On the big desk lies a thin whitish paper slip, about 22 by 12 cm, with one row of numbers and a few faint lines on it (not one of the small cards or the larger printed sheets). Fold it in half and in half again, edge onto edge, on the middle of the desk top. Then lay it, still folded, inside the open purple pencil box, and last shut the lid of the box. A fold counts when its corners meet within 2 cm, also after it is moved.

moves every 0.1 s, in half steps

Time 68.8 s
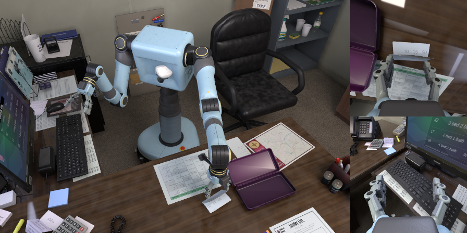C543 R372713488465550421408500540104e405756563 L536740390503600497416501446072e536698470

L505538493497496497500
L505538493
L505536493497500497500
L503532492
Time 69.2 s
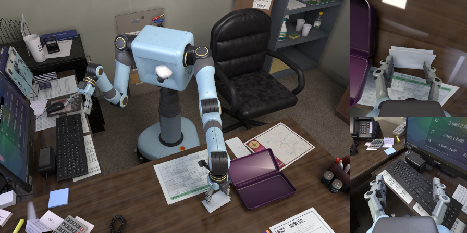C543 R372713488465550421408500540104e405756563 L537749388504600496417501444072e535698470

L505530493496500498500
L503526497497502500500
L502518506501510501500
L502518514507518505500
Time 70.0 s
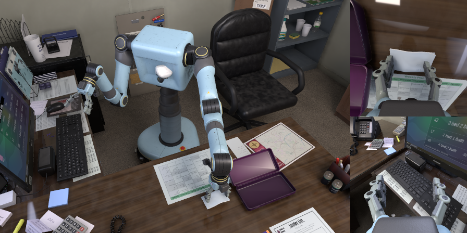C543 R372713488465550421408500540104e405756563 L537751391500600499409499458072e537700470

hold
hold
hold
L501514504501500499492
hold
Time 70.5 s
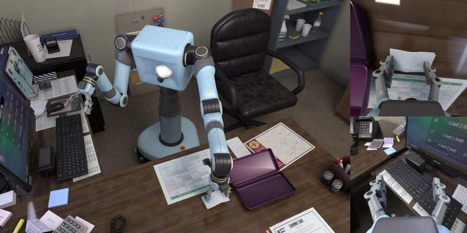C543 R372713488465550421408500540104e405756563 L537751391500600499409500459072e537700470

hold
L503514503
L503514503501500501492
hold
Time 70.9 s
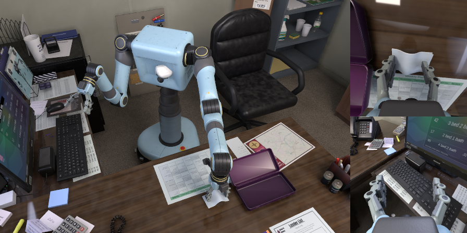C543 R372713488465550421408500540104e405756563 L537751391500600499409500459064e537700471

hold
hold
L501514501503500500494
hold
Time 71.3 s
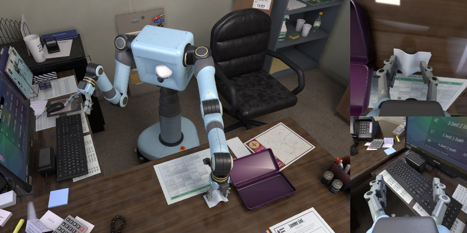C543 R372713488465550421408500540104e405756563 L537751391500600499409500459053e537700470

hold
L500514503500500500497
hold
hold
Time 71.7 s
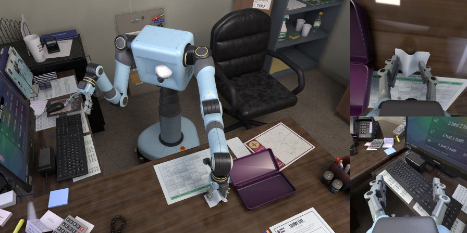C543 R372713488465550421408500540104e405756563 L537751391500600499409500459050e537701471

L501514501503500500496
hold
hold
hold
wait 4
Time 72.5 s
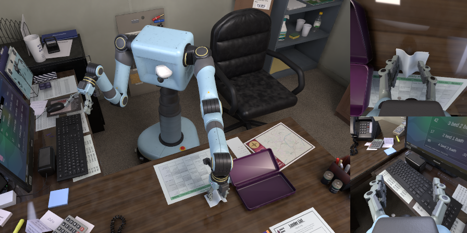C543 R372713488465550421408500540104e405756563 L537751391500600500409500459047e537699470

L501506501500500500497
L501500501500500500511
L501498501
L501498501501498501527
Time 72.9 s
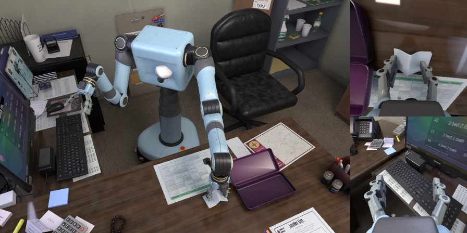C543 R372713488465550421408500540104e405756563 L537750391500600500409500459063e537701471

L501494501
L501488501500500500506
L500476503
L498466504
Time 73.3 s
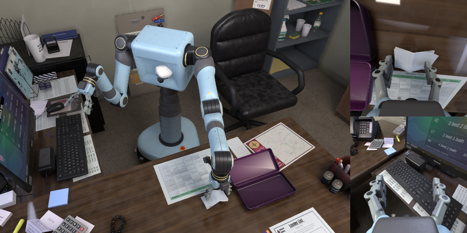C543 R372713488465550421408500540104e405756563 L537748391500600500409500459075e537700470

L498460507
L498462507
L498476504
hold
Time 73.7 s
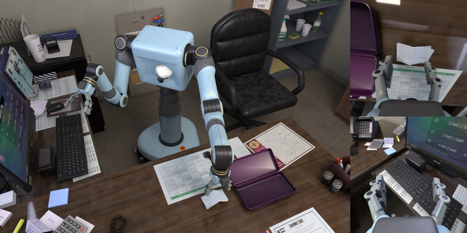C543 R372713488465550421408500540104e405756563 L537741392500600500409500459075e538700470

hold
hold
hold
L496522496499504499497
L493542493499506499500
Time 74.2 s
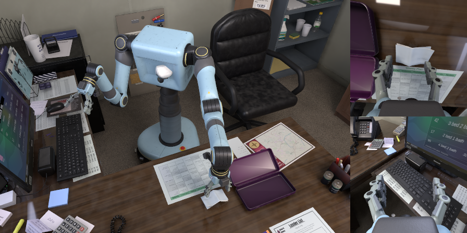C543 R372713488465550421408500540104e405756563 L536744392500600500408500460072e537699470

L493550493499506499500
L499538496
L499530499
L500524500497500500493
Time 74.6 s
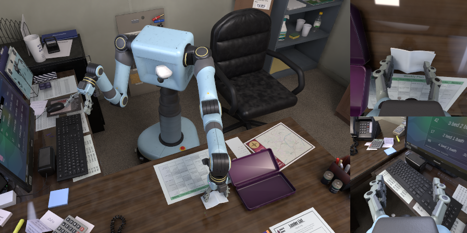C543 R372713488465550421408500540104e405756563 L536751391500600499408500462071e536701471

L500516500
hold
L500516500503500500500
L501516501503500500490
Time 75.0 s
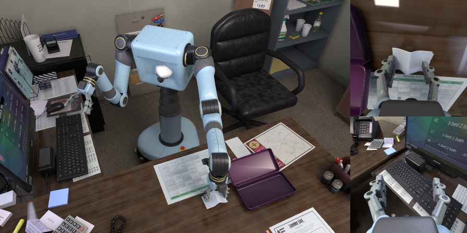C543 R372713488465550421408500540104e405756563 L535751390501600498408500462063e536701471

L501514501
hold
hold
L501514501500500500493
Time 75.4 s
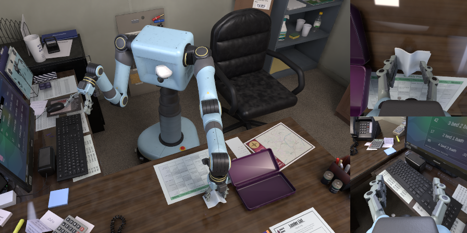C543 R372713488465550421408500540104e405756563 L536751391500600498407500462054e536700470

hold
hold
hold
L501514501501500499495
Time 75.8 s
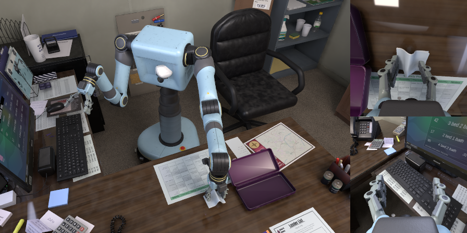C543 R372713488465550421408500540104e405756563 L536751390500600498407499462048e536701471

hold
L501514501501500499497
hold
hold
hold
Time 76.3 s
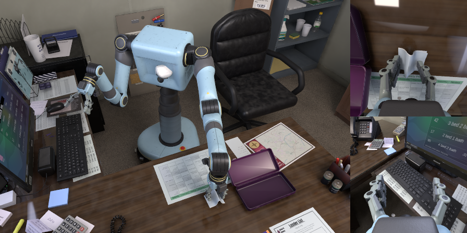C543 R372713488465550421408500540104e405756563 L535751390501600498407500462043e536701471

L501498501500500500497
L501482501500500500509
L501462501
L501446501
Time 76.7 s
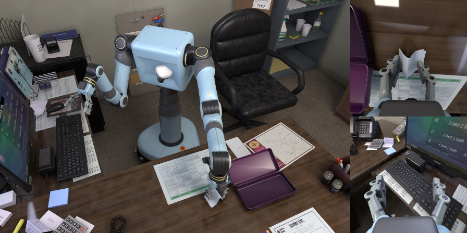C543 R372713488465550421408500540104e405756563 L536749390500600498407500462042e537701471

L501442501
L500448500
L500466500
L500484503
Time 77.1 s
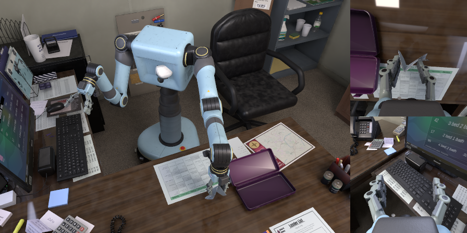C543 R372713488465550421408500540104e405756563 L536737390500600498407500462042e536696470

hold
hold
L500500500
hold
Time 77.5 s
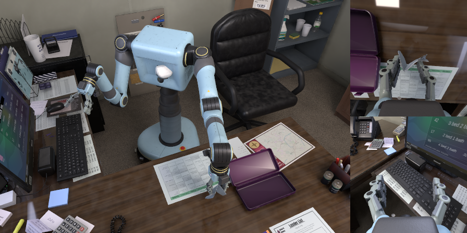C543 R372713488465550421408500540104e405756563 L536737391501600498407500462042e536696470

hold
hold
hold
hold
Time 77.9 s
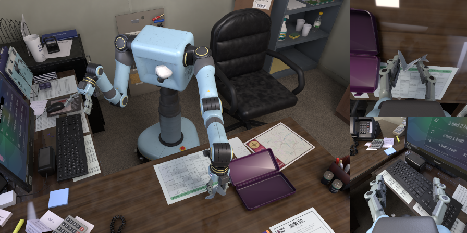C543 R372713488465550421408500540104e405756563 L536737391501600498407500462042e536696470

hold
hold
hold
hold
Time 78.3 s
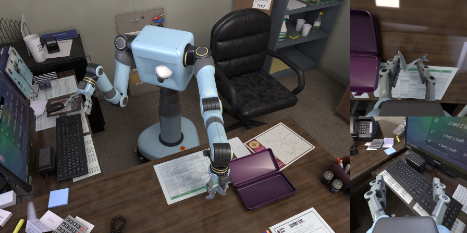C543 R372713488465550421408500540104e405756563 L536737391501600498407500462042e536696470

hold
hold
hold
hold
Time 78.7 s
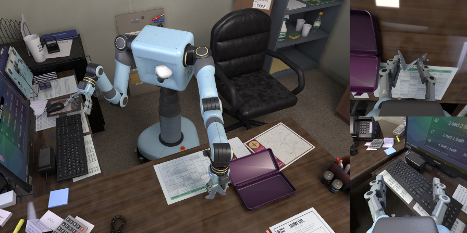C543 R372713488465550421408500540104e405756563 L536737391501600498407500462042e536696470

hold
hold
L507496502
L541486507
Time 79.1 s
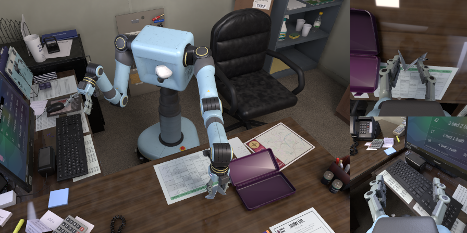C543 R372713488465550421408500540104e405756563 L536737391501600498407500462042e536696470

L580476512
L605476516
L609484518
L608494519499502499500
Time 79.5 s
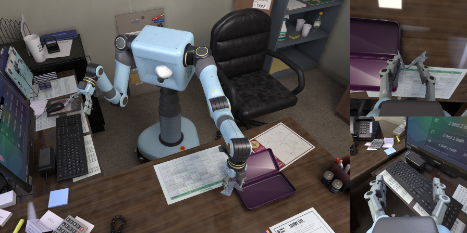C543 R372713488465550421408500540104e405756563 L554733393500600498407500462042e547696471

L609502521
L611506522497502497500
L608506522497502497500
L598512520
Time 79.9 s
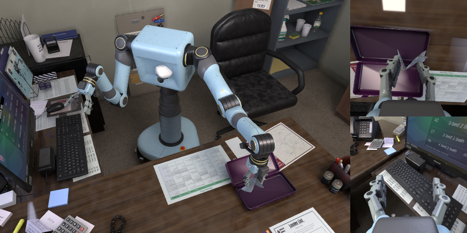C543 R372713488465550421408500540104e405756563 L576734397502600496407500464042e559698474

L583520515499502499500
L553536509
L525546502
L506546498
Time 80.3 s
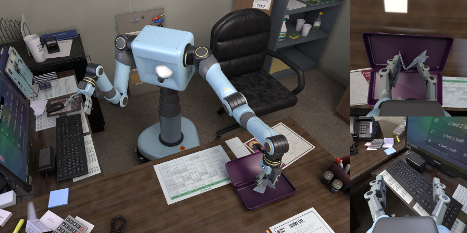C543 R372713488465550421408500540104e405756563 L588741399502600496407500464042e565697476

L502538496
L503532495499500499500
L502528493
L500516494
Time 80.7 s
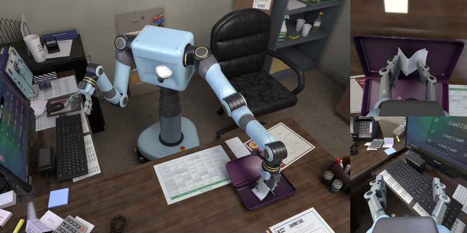C543 R372713488465550421408500540104e405756563 L589748398502600496406501465042e564698476

hold
L501500501
hold
hold
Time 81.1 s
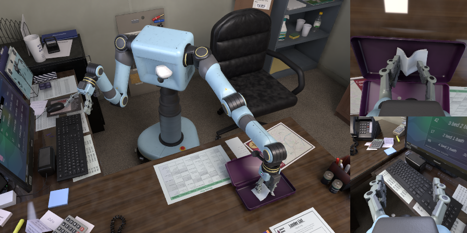C543 R372713488465550421408500540104e405756563 L588749397503600496406501465042e564697476

hold
L500500500500500500516
hold
hold
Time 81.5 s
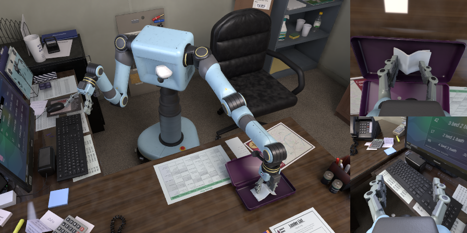C543 R372713488465550421408500540104e405756563 L588749397503600496407501465057e563697476

hold
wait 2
L500496500500500500516
hold
L501490501500500500517
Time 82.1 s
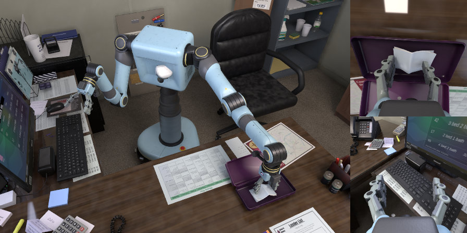C543 R372713488465550421408500540104e405756563 L588749397503600496406501465072e563697476

L501486501
L501484501
L499490501
hold
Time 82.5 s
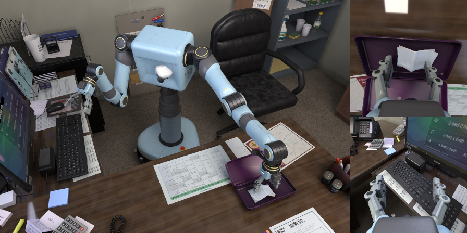C543 R372713488465550421408500540104e405756563 L588747397503600496406501465075e564696476

hold
hold
R500494503 L500492500
R500478503499500501500e500482503 L500478500e499472501
R501458501e501462504 L500460500e496446501
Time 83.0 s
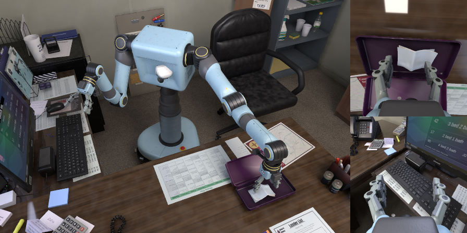C543 R372712488465550421408500540104e405755563 L588745397503600496407501465076e563695476

R501444501e503448503 L501444501e494424502
R501448501e500448500 L500446503e492412499
R500454500e500452503 L499448501499500501500e493416501
R500468500e505458514 L496458501e496426504
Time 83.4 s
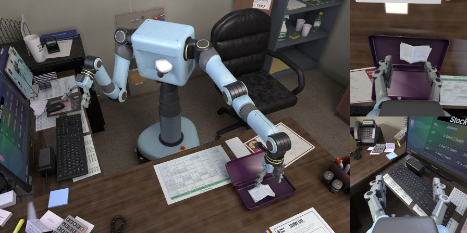C543 R372701488465550420408500540104e405745563 L588734397502600495406500465076e562678476

R499484501e506474519 L499474501e498454504
hold
R499504499
hold
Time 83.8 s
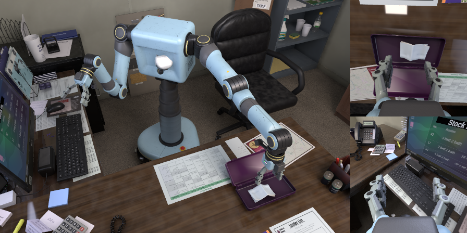C543 R372700488465550421408500540104e406742566 L588732397502600495407500465076e562673476

hold
hold
L501492501497514497496
L500488506498526494500
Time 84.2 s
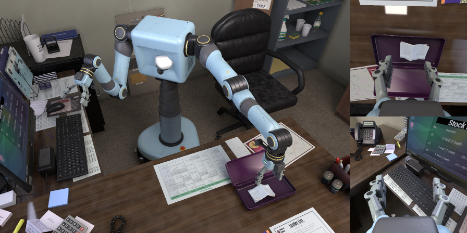C543 R372699488465550421408500540104e406742565 L588731397502600494406500467074e562675477

R501498501 L498488510496536493500
L495486510496540493497
L496482511495550488500
L495478512494558487496
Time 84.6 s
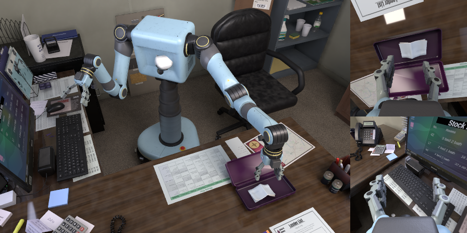C543 R372699488465550421408500540104e406742565 L588729399506599491401505489069e567689481

L495478515494564487500
L495478515494566487497
L495478515494566487500
L493476519493564483500
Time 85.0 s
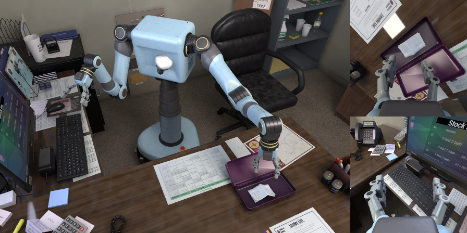C543 R372699488465550421408500540104e406742565 L587725402510598482407515533061e574697487

L487478533492556475500
L478480551491548465497
L466484573489538454500
L458486588486530445500
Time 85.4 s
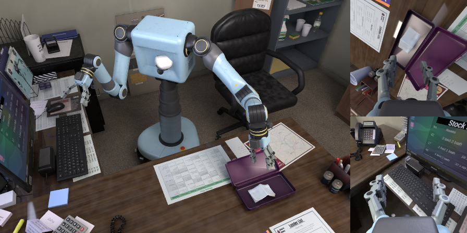C543 R372699488465550421408500540104e406742565 L582720411524592469434539564058e586703499

L452488596484528442500
L453492592484526445500
L461504580486522454500
L471522561491516465497
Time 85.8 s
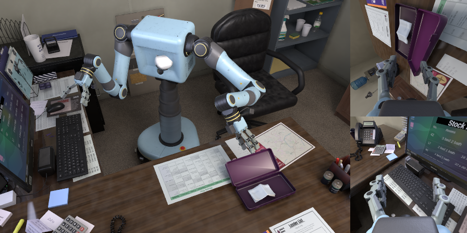C543 R372699488465550421408500540104e406742565 L573719430548573451466567567058e596706512

L485550534496508480500
L499568508
L511566479499500499500
L517552461
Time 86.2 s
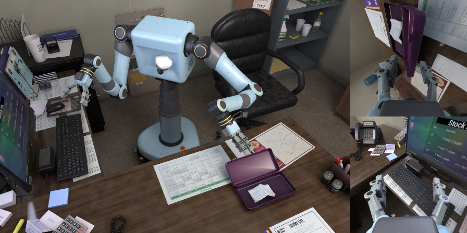C543 R372699488465550421408500540104e406742565 L572730433553567448475571566055e594715518

L517540456500500500500
L517526459504500502494
L512500465511500506500
L512476471519500510493
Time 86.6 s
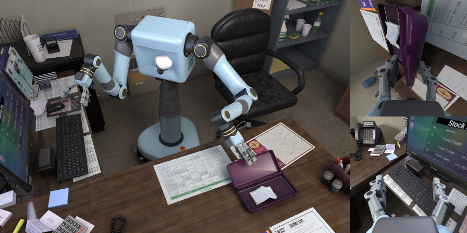C543 R372699488465550421408500540104e406742565 L575736424552570450475568569049e589719516

L513458472529502517500
L515454471537504524500
L516452467539506529500
L515458463538508534496
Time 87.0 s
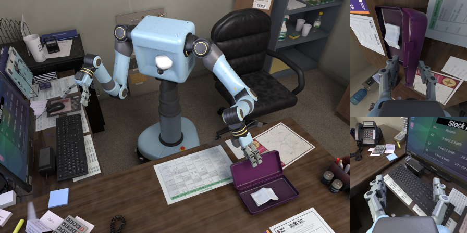C543 R372699488465550421408500540104e406742565 L578728418539586468468546583047e584712503

L518464457532508533500
L518470454525506531500
L520474453517504528500
L518480454507504523497
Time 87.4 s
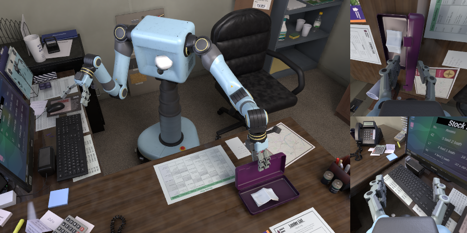C543 R372699488465550421408500540104e407742565 L581722409517597485465520592043e575701489

L520488456499504517500
L520498456495502512500
L520510459495500507500
L516520467499500501512
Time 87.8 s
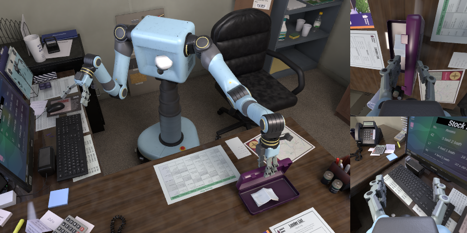C543 R372699488465550421408500540104e406742565 L585721400505599484465516592040e570692483

L510528481501500499500
L506534489504498499524
L509536489508498503500
L508534488510500505515
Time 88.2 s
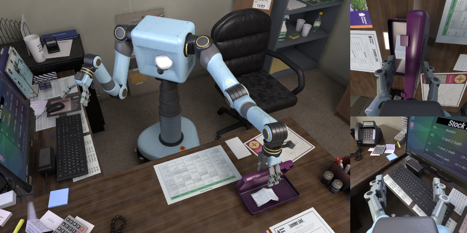C543 R372699488465550421408500540104e406742565 L586727397504599488465512593066e565687480

L505528485503500500500
L507522481493500495506
L512512474488500495500
L512502474488500495484
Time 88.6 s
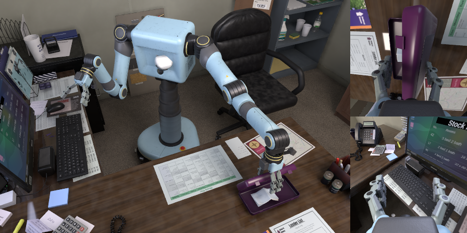C543 R372699488465550421408500540104e406742565 L588732393504599487465514593078e562680477

L508494482
L503492492496500498469
L502490496496500498500
L503494497496498498490
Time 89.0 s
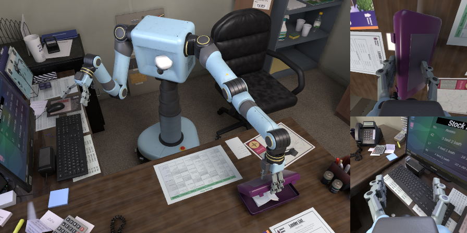C543 R372699488465550421408500540104e406742565 L588730391505598483466517592060e562678477

L504500496496498498490
L503504495497500500460
hold
L502504493499500499490
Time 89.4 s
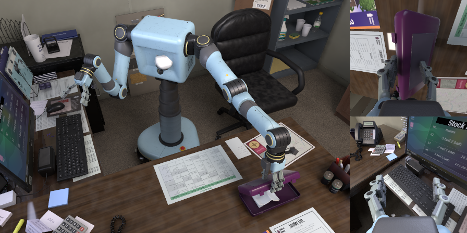C543 R372699488465550421408500540104e406742565 L589729391506598482465518592054e562678477

L503506492496500498490
L505510490493500498490
L505510493493500498490
L505512493496500498490
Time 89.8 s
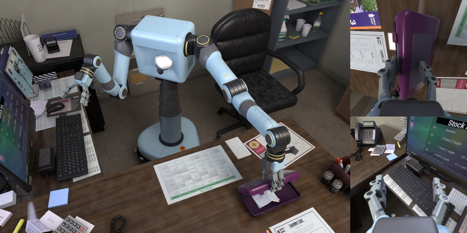C543 R372699488465550420408500540104e406742565 L589728391506598481465520592051e563679477

hold
hold
hold
L502512496499500499511
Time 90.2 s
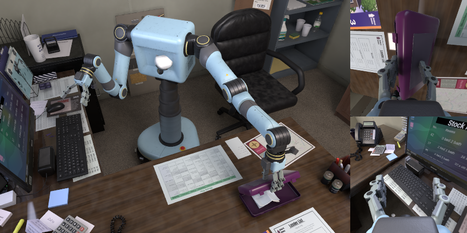C543 R372699488465550420408500540104e406742565 L589728391506598482465519592051e562678477

L501512499500500497520
L501518499
L501516501499500499523
L501514501
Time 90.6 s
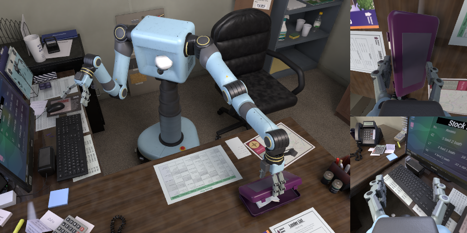C543 R372699488465550421408500540104e406742565 L589731391507598482466519592081e562680477

L501518501499500499511
L500522500497500500500
L500522500496500498512
L503514495496500498500
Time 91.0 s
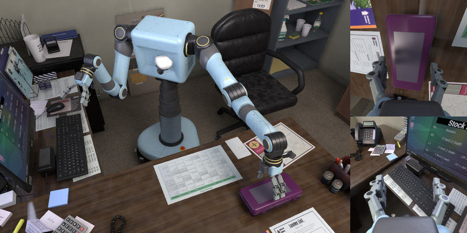C543 R372699488465550421408500540104e406742565 L589736391508598480466521592098e563685478

L505504490496500498500
L502490487494500500500
L504482489
L503484492496500498500
